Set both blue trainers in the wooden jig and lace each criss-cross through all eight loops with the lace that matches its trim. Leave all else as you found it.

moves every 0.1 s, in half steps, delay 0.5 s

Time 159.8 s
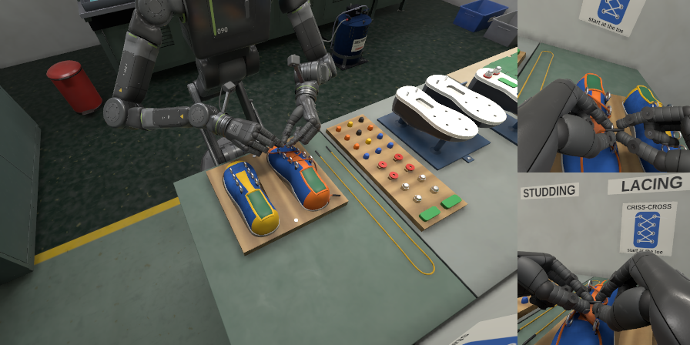C552 R509627369584554489531437429000t514539624i516555626m506544569r490541561l478540555e388633414 L516628372435550443439511579000t515462625i516445626m507456574r490460566l479461560e558643485

Lm500500497r500500497l500500497
Lt501492498m500500497r500500497
hold
Rt501504499i500496499 Lm500500497r500499498l500499499
Rt500501500i500499500
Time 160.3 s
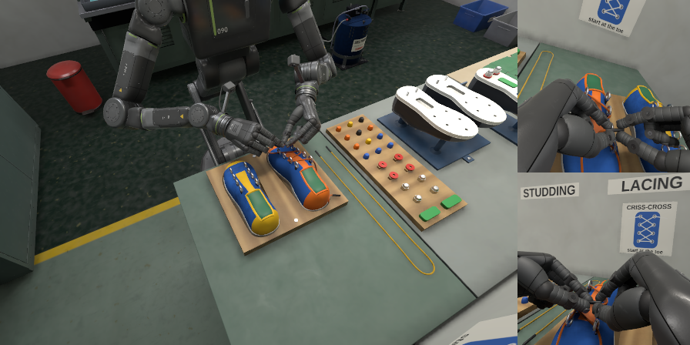C552 R509627369584554489531437429000t515539624i516555626m506544569r490541561l478540555e388633414 L516628372435550443439511579000t515461625i516446626m507456571r490460563l479461557e558643485

Rt500499500i500501500
R499498502t500499500 Lr499499499l500499499
R496496500t500498500i500502500
R485492499t500498500i500503500
R474490498500502500500t500497500i499503500 L501498503499500497500
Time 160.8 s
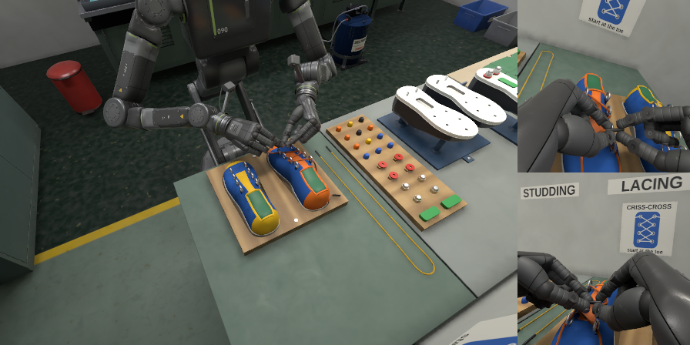C552 R509627369584554489531437429000t514538624i516555626m506544569r490541561l478540555e388633414 L516628372435550443439511579000t515462625i516446626m507456566r490459559l478460554e558643485

R474492498496510503500i499503500m500500502r500500502l500500501 L502496501501498489500
R483496498493518505500t501498500l500499503 L503494499504498482500
R493500496489528508500m500500502r500499503 L504492497506496474500
R498504495486536511500m500500502r500500502l501499503 L506492496507496468500
R501506494485540513500m500500502r500500502 L507490495508496466500e513476466
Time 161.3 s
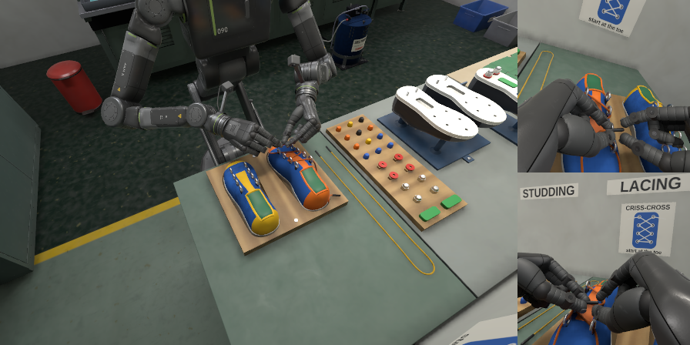C552 R506626369584554489531437429001t514535624i516558626m506544569r490541561l478540555e385632414 L516628372436551443439512579000t515462625i516446626m507456566r490458558l478459553e558643485

R501504494487536512500m500500502e557546542 L507490495508498466500
R502502496491526509500m500500502 L506490496508496466500
R501500498493514505500 L504494496507496468500
R500500500496506503500 L503500495506498474500
R500500500 L504510496504498482500
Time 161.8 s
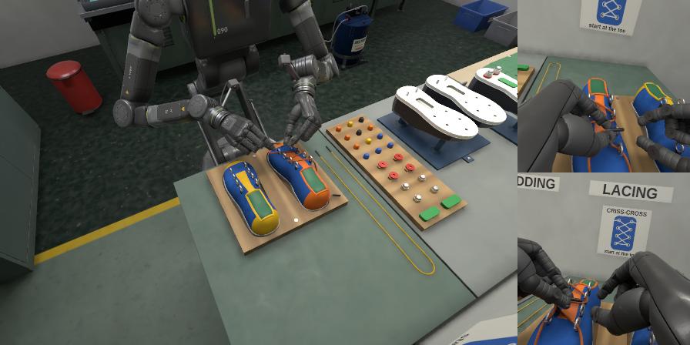C552 R503626366573557464518432429003t515533624i516560626m506544572r490541565l479539559e393642424 L518627371451567444441521578000t515462625i516446626m507456566r490458558l478459553e560639478

L504514496
L503516495501500498500
L497512496
L493508496
L489502495
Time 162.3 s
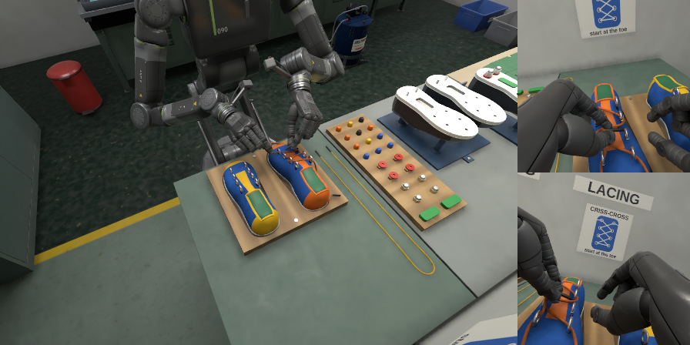C552 R503627365565559452512429430003t515533624i515560626m506544574r490541565l479539559e399646428 L520627370470580448445531578000t515462625i516446626m507456566r490458558l478459553e561635472

L489500495501498498500
L489498495502498496500
L488500496502498496500
L488500496
L490498497501500498500
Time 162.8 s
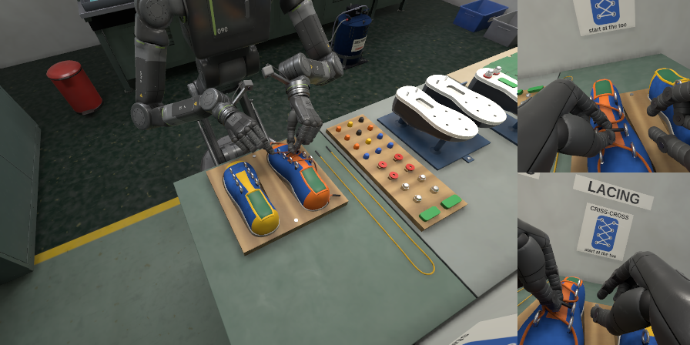C552 R503627365565559452512429430003t515533624i515560626m506544574r490541565l479539559e399646428 L519631368471580448445531578000t515462625i516446626m507456566r490458558l478459553e559636471

hold
hold
hold
hold
R502498501508498502500 L501498503498500504500
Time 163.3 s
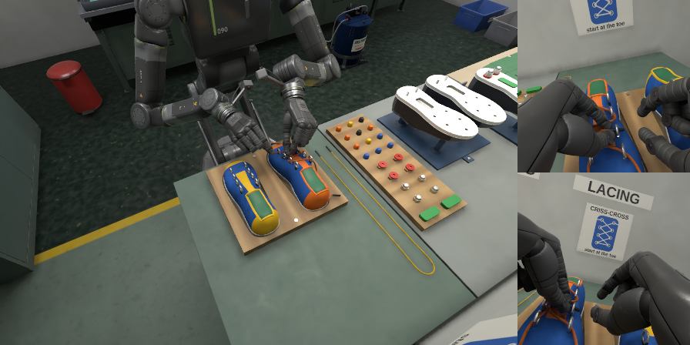C552 R503627365565559452512429430003t515533624i515560626m506544574r490541565l479539559e399646428 L516631367473582449445531578000t515462625i516446626m507456566r490458558l478459553e557636469

R504500500516494504500 L502500501496502507500
R508500497526492506500 L504500502496506509500
R510502494533490510500 L504500502495506511500
R510502494538488510500
R510504494539486511500e499454435
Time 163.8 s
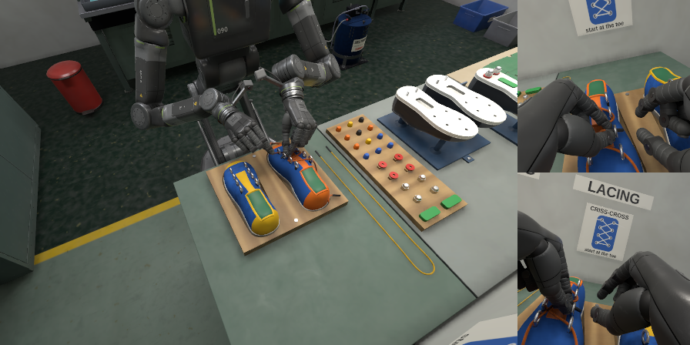C552 R503627365565560453513431429003t515533624i515560626m506544574r490541565l479539559e399646427 L516631367473581449445531578000t514462625i516446626m507456566r490458558l478459553e557636469

R512504495539486511500e504456439
R513502493538488510500e511460447
R512504495538488510500 L501500503
R512504495536488509500
R513506496528490507500
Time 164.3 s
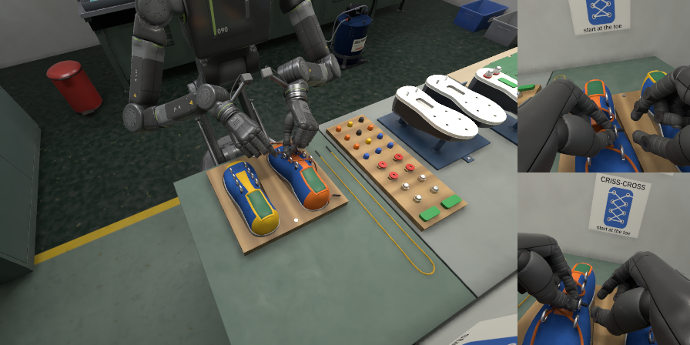C552 R506629364564574479524455414003t515533624i515560626m506544574r490541565l479539559e399638413 L516631367466578447446530579000t514462625i516446626m507456566r490458558l478459553e558637471

R515508496518494504500
R513508500
R509504500
R505500503
hold
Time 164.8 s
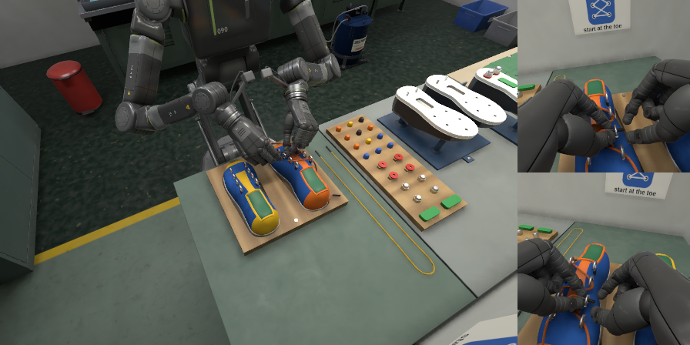C552 R508631363558581509536485408003t515533624i515560626m506544574r490541565l479539559e403629403 L516631367466578447446530579000t514462625i516446626m507456566r490458558l478459553e558637472

R501498503
hold
hold
hold
Rt500503500i501496500
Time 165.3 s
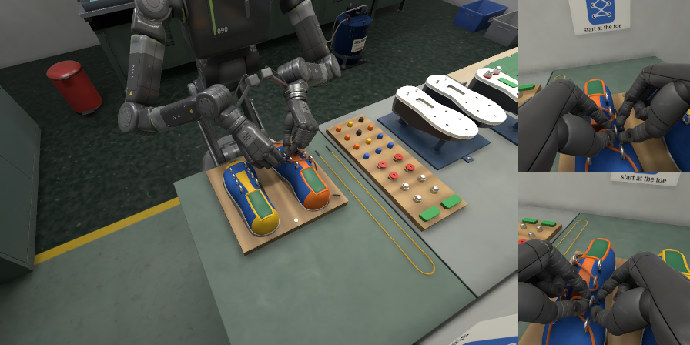C552 R510633363557581512537488408003t515533624i515560626m506544574r490541565l479539559e405629402 L516631367466578447446530579000t514462625i516446626m507456566r490458558l478459553e558637472

Rt500505500i501494500
Rt500505500i501494500
Rt500505500i501494499
Rt500502499i500497499
Rt501506498i501494498m500500499r500500499l500500499
Rt501507497i501493497m500500497r500500497l500500497
Rt501507498
Ri501493498m500500497r500500497l501500497
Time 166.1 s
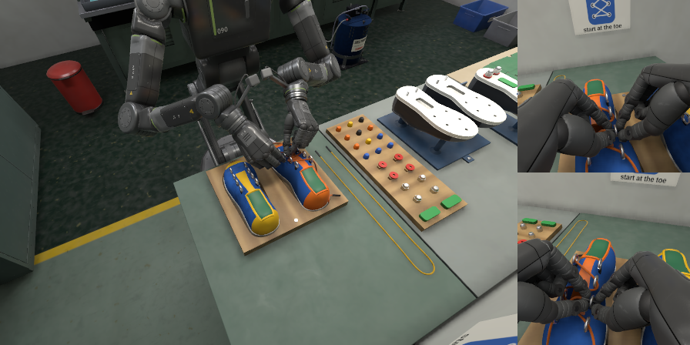C552 R510633363557581512537488408000t515537625i517555626m506544574r490541565l479539559e405629402 L516631367466578447446530579000t514461625i516446626m507456566r490458558l478459553e558637472

Rm500500497r500500497
Rm500500497l500501498
Rm500500497r499501498
Lt501493498i501507498
Rm500501498r500501498l500501499 Lt501498499i501502499m500500504r500500502l501500502
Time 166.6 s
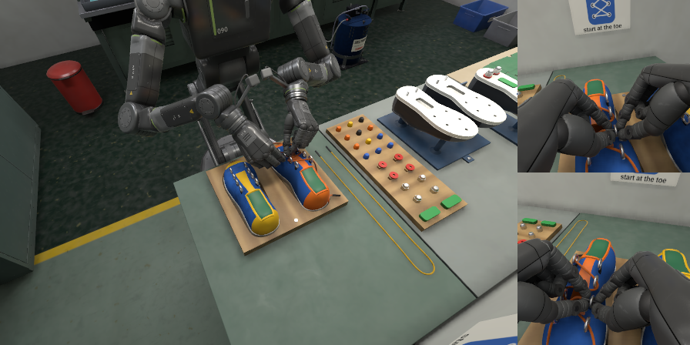C552 R510633363557581512537488408000t515538624i516554625m507544571r491541562l479539556e405629402 L516631367466578447446530579000t515461625i516446626m507456566r490458558l478459553e558637472

Lt501503499i500496499m500501507r500501504l501502504
L501496503t500505499i499494499m500501507
L504490509t500505500i499494500m499500505l500501503e511494501
R501498503499500502500 L510478516r500500502
R496498503487506507500 L512472517501500498500i500499500l500500502
R488498501469514518500 L509468513504500496500t501500500r500500502
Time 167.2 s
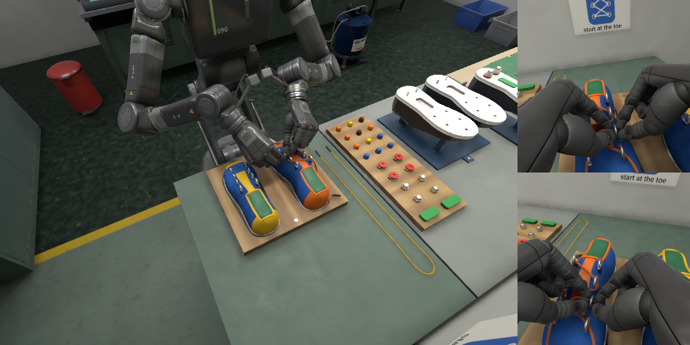C552 R510633363557581512537488408000t515538624i517553626m507544566r490542559l478541553e405629402 L516631367466578447446530579000t515462625i516445626m507456568r490459560l478459554e558637472

R480498499462516521500 L498468504516498490500t500499500r500500502
R476496495471514517500 L487466491526496484500l501500501
R477494493479508510500 L476464481535494479500r500500501
R484490496481504502500 L471466477538492477500
R492486503479504498500 L475470483532494480500e467432419
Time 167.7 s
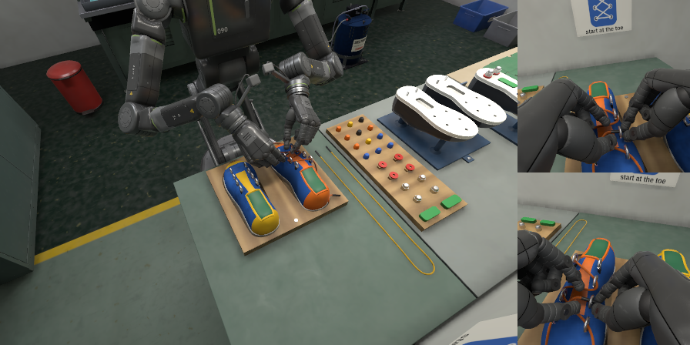C552 R510633363555583506535484408000t515538624i517553626m507545566r490542558l479541553e405630402 L518627369467579448446530579004t515467624i516440625m506456575r490459564l478461558e561635471

R496482507475504496500 L484478492521496486500e484446447
R498478508470504496500 L495486497511498492500e500462473
R498478508470504496500 Le506476487
R499480506475502496500
R499482506477502497500
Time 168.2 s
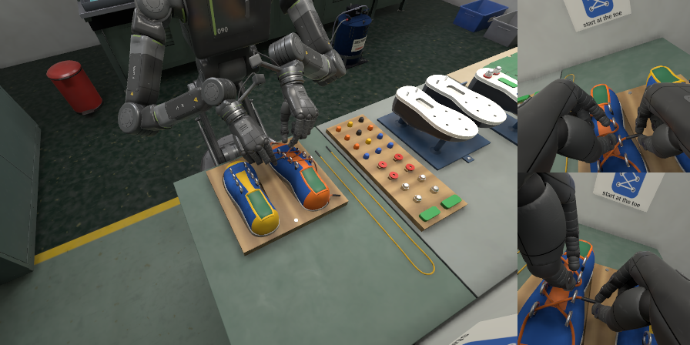C552 R505632360546587482529466411000t515538624i517553626m507545566r490542558l479541553e403631404 L514620366482593469446517582003t515466624i516440625m506456575r490459566l479461560e553621451

R498484504479502496500
R498488504484502496500
R498492504489502499500e496500503
hold
hold
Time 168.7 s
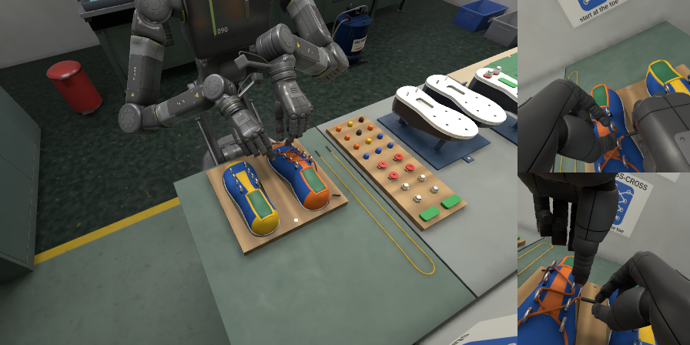C552 R504627361548579461525445420000t515538624i517553626m507545566r490542558l479541553e402634407 L513618366487596475446514583003t515466624i516440625m506456575r490459566l479461560e554615447

hold
hold
hold
R504498502
L503498504
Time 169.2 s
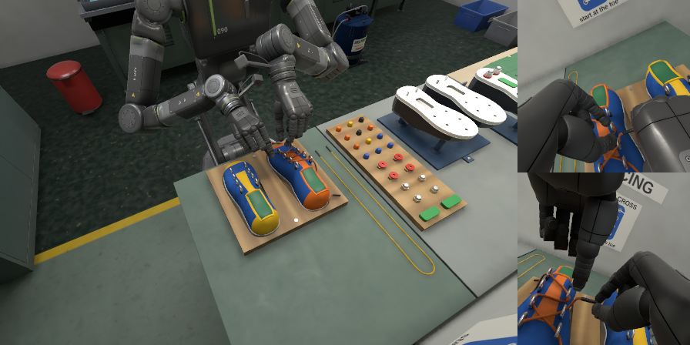C552 R503625361548574452523437426000t515538624i517553626m507545566r490542558l479541553e401635408 L513618365487596475446514583003t515466624i516440625m506456575r490459566l479461560e554615447

hold
hold
hold
L497502501498502504500
L496508498497506510500
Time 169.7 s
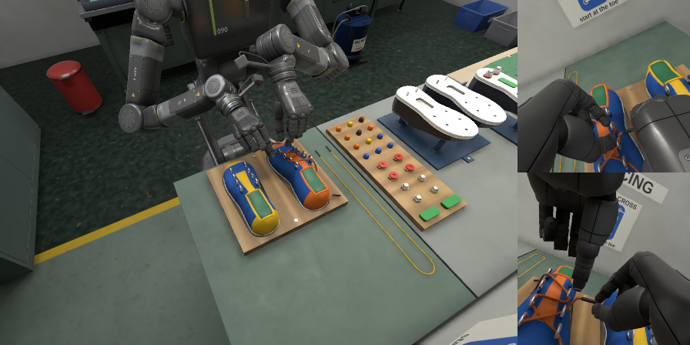C552 R504625360548574452523437426000t515538624i517553626m507545566r490542558l479541553e401635408 L513618365487596475446514583003t515466624i516440625m506456575r490459566l479461560e554615447

L494520495496508513500
L493526492494506513500
L493526492496504507500
L493518492498502504500
L494510495
L496506498
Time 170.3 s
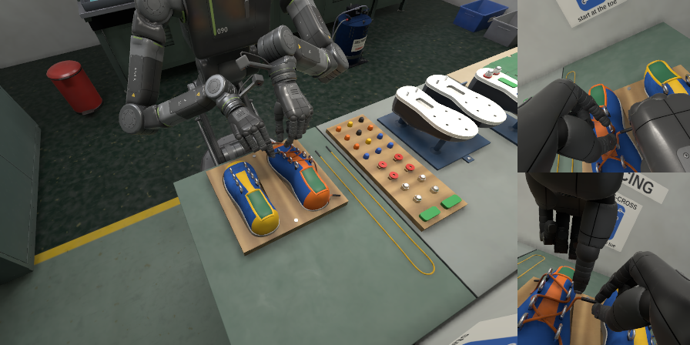C552 R504625360548574452523437426000t515538624i517553626m507545566r490542558l479541553e401635408 L512620365483595475447513584003t515466624i516440625m506456575r490459566l479461560e555618449

hold
hold
hold
Lt500495500i500504500
hold
